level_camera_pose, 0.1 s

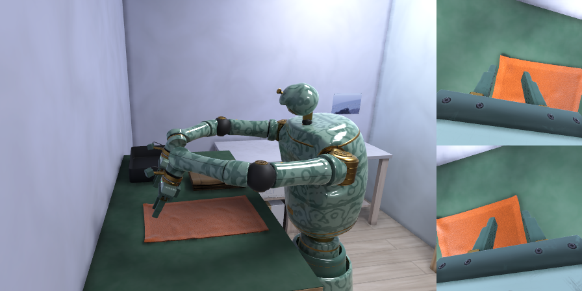R -258 556 1219, -43 90 -9, -19 1 98, 47. L -214 558 983, -43 90 -7, -18 0 98, 47. Base. Camera 677, 0 30 95, 100 -1 0
R435639555457590491481501598047 L447639496457590493482500598047 B500500500

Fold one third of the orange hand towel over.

B511500500
